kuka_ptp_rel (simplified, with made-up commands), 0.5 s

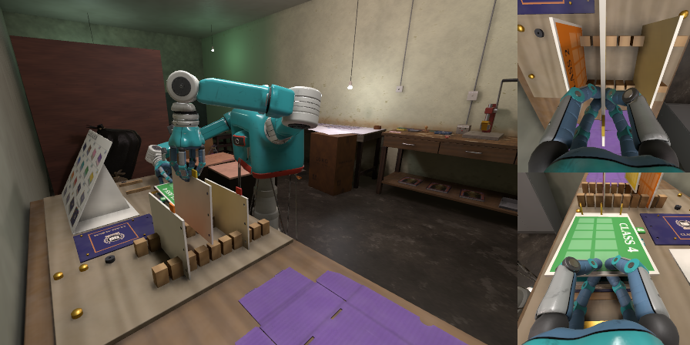R joints 68 17 -60 65 128 -57 59, 459 124 71, -30 87 -39, 77 -1 -64, 14, tips 0 -12 122, 12 0 122, 0 15 122, -15 0 122. L joints 79 99 -63 94 -76 97 -99, 417 524 214, 6 1 -100, -41 -91 -3, 3, tips 0 7 122, 10 0 122, 0 -9 123, -8 0 123. Torso joints 405. Base. Camera 452 1148 410, -32 -90 -30, -94 34 -1

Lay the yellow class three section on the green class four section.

R: PTP_REL {A1 0.65, A2 4.68, A3 1.28, A4 3.86, A5 1.38, A6 -0.50, A7 -3.23}
R: GRIP(27.5)
R: SET_thumb({thumb_x 0.0, thumb_y -6.7, thumb_z 1.1})
R: SET_index({index_x 7.9, index_y 0.0, index_z 1.1})
R: SET_middle({middle_x 0.0, middle_y 4.7, middle_z 1.5})
R: SET_ring({ring_x -5.7, ring_y 0.0, ring_z 1.9})
L: PTP_REL {A1 5.35, A2 -6.05, A3 3.76, A4 11.70, A5 1.82, A6 3.72, A7 19.38}
L: GRIP(0.0)
